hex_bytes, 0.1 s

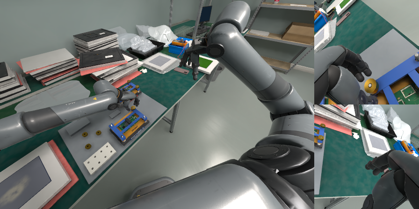R 147 263 441, 0 100 0, -29 0 96, 96, tips 17 -13 122, 29 106 123, 6 107 125, -18 107 121. L -154 498 416, -1 100 -1, -63 -1 -77, 38, tips 15 -21 123, 26 -75 124, 6 -75 124, -13 -41 62. Base. Camera 596, 0 75 66, 100 0 0

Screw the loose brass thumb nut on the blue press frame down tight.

8008008008008008000008008008008008008008008008008008008008017FE7F981680677A9DC800800800800800800800800800800800800800800800
